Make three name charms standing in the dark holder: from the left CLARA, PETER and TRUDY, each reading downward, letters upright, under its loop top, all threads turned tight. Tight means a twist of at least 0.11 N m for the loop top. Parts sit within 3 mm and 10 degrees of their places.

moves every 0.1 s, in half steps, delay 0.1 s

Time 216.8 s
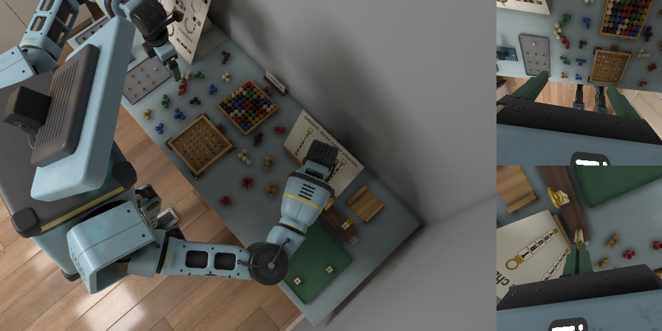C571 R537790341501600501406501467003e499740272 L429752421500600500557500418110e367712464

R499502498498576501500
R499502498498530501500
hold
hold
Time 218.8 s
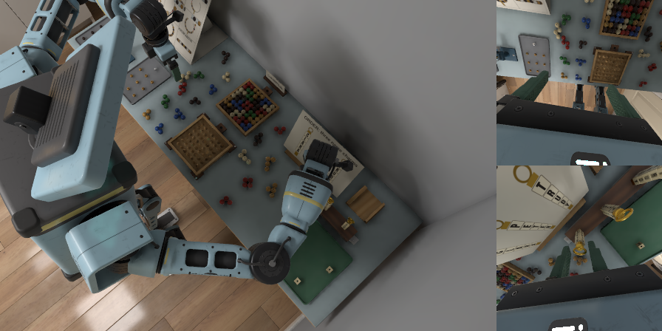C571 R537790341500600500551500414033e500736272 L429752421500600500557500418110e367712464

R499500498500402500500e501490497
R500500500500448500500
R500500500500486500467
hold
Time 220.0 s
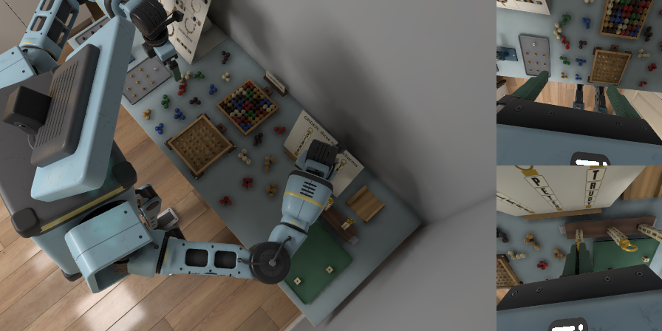C571 R537790341500600500564500423003e500736272 L429752421500600500557500418110e367712464

R500500500500600500500e500502500
R500500500500600500500
R500500500500602500500
R500500500500602500500
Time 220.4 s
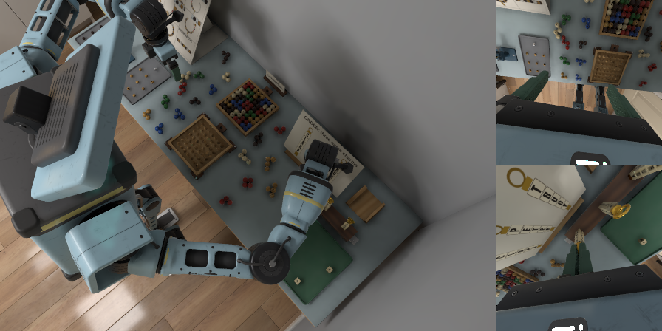C571 R537790341500600500493500400003e500737272 L429752421500600500557500418110e367712464

R500500500500600500500
R500500500500602500500e498504501
R500500500500588500500
R500500500500546500500
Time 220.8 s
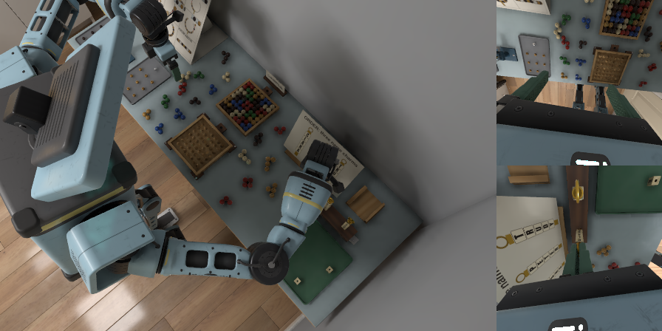C571 R537790341500600500427500432003e500739272 L429752421500600500557500418110e367712464

hold
hold
R500500500500502500516
hold
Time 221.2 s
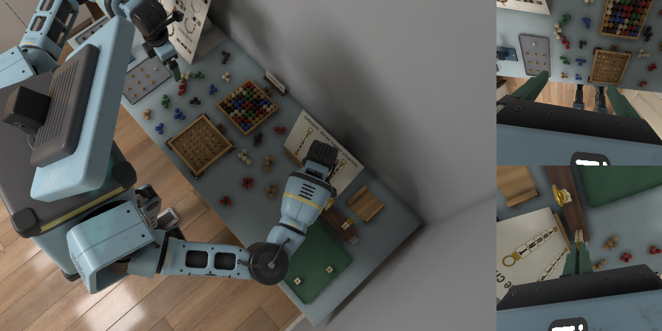C571 R537790341500600500420501441003e499739272 L429752421500600500557500418110e367712464

hold
hold
hold
hold
R500476500
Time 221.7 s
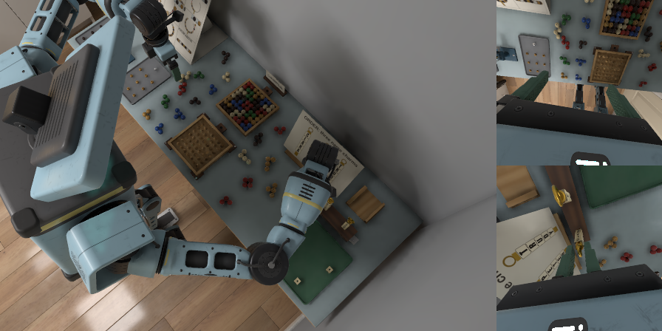C571 R537790341500600500419501441019e499739272 L429752421500600500557500418110e367712464

R499450498500500500504
R492432492
R479432483500500500516
R454448459
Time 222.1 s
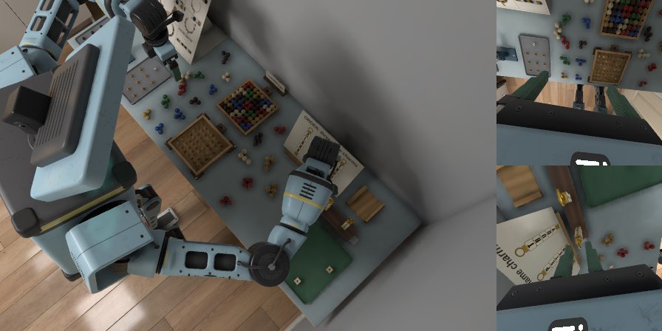C571 R535779339501600501419501441030e500734269 L429752421500600500557500418110e367712464

R430470434500500500516e489486415
R419482424
R421486428499500503507
R439490446
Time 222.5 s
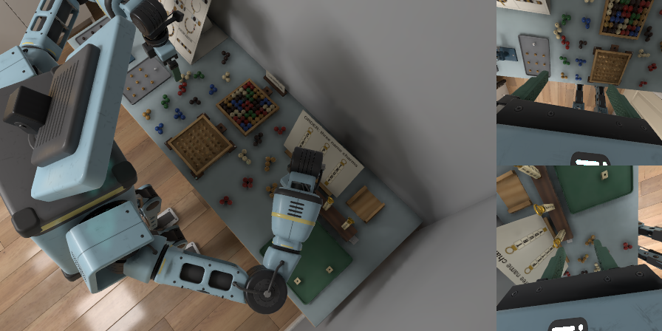C571 R520772325501600501419501441059e496732250 L429752421500600500557500418110e367712464

R461494467
R482498484
hold
hold
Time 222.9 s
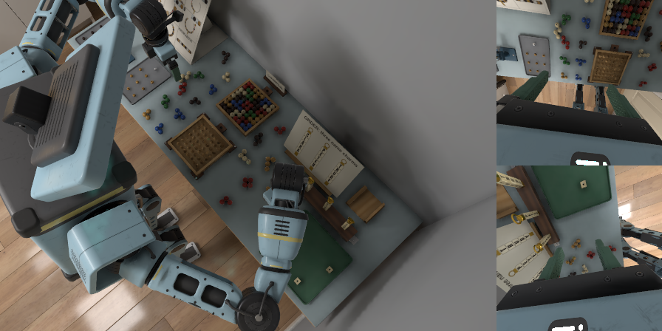C571 R513771319500600500419501441060e494731244 L429752421500600500557500418110e367712464

R500502500500500500500
hold
hold
hold
hold
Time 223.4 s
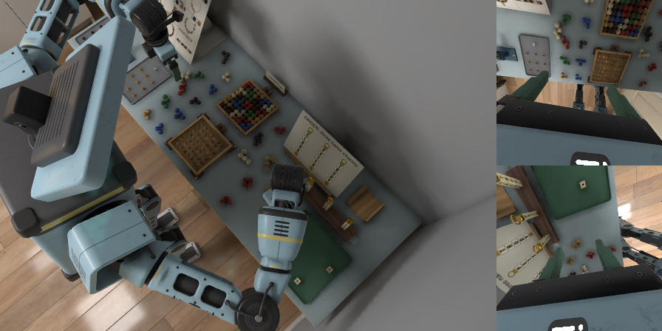C571 R513771319500600500419501441060e494731244 L429752421500600500557500418110e367712464

hold
hold
hold
hold
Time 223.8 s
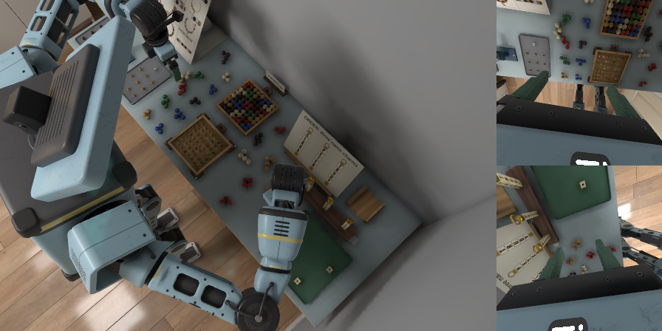C571 R513771319500600500419500441060e494731244 L429752421500600500557500418110e367712464

hold
hold
hold
hold
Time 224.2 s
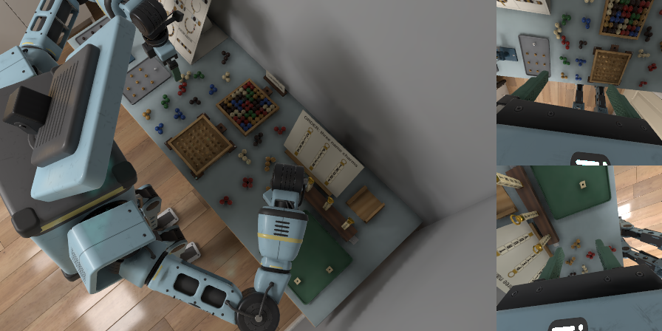C571 R513771319500600500419500441060e494731244 L429752421500600500557500418110e367712464

done
